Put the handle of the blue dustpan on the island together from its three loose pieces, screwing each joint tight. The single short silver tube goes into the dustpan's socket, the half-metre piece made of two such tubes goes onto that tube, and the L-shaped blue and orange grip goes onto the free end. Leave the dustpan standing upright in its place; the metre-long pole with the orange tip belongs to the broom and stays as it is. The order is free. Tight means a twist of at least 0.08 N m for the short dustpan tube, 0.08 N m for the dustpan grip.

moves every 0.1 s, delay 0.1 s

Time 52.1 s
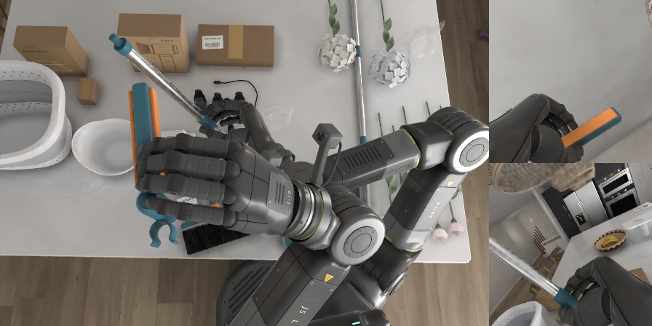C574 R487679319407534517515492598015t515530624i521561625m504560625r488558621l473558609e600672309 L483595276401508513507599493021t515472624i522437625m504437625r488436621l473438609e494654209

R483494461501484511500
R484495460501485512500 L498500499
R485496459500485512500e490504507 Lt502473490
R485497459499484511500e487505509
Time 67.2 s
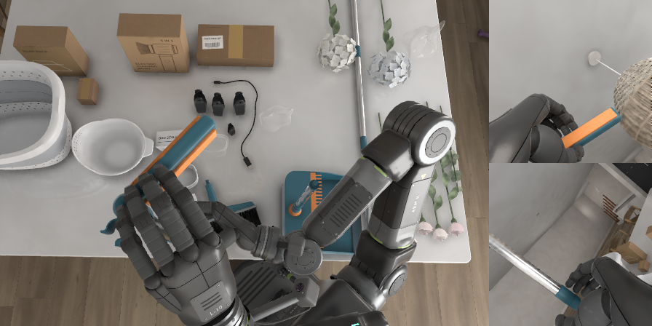C574 R476680266408494461462491592042t515518625i521575625m504575625r487576621l473578609e583672313 L483599272442502581492599491021t515474625i521437625m505438625r488436621l473440609e454660183

L493500512499466500500e535489537
L492500511499467500500
L492500509499467500500
Rt500502500i500499500m500499500r500499500l500498500 L491500507499467500500
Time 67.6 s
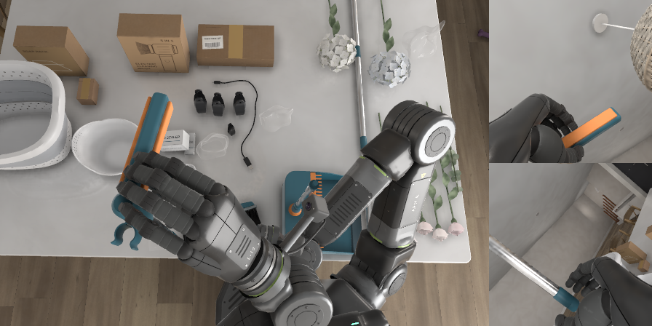C574 R476680266408494461462491592042t515518625i521575625m504575625r487576621l473578609e583672313 L479599275411503545497599489021t515474625i521437625m505438625r488436621l473440609e469655196

Rt501505499r500498500 L490500505500467500500
Rt500502500r500499500l500499500 L490499504500468501500t499480494i500511496m499503499l500501500
Ri500499500m500499500r500499500l500499500 L490499503499472501500e527511535
Ri500499500 L491500502499478500500e516515533
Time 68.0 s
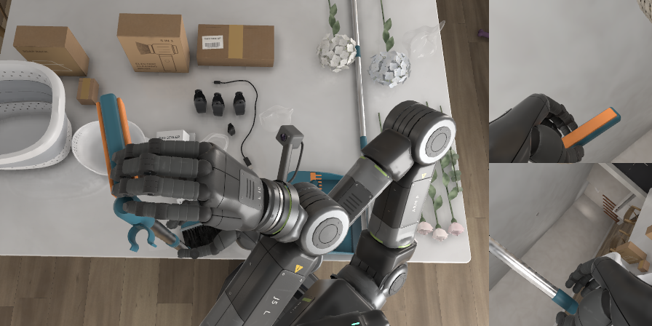C574 R477680266408494461462491592038t515521624i521574625m504574625r487575621l473576609e583672313 L475599275400502498502599488021t515473625i521437625m504438625r488436621l473440609e486655210

L493501500500486500500e508511522
hold
L498499497
L499499497500500500500
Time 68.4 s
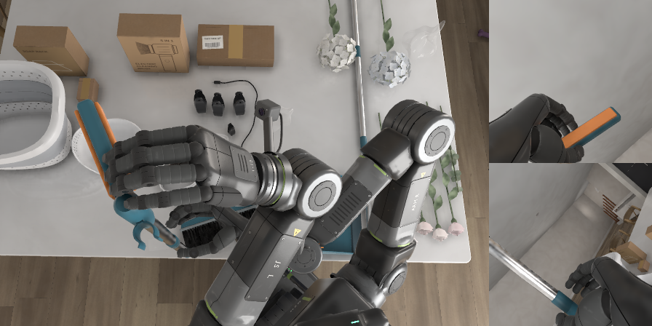C574 R476680267408494461462491592038t515520625i521574625m504574625r487574621l473576609e583672313 L473599275402502481505599489021t515473625i522437625m503438625r488436621l473439609e490659219

hold
L500499500
hold
hold
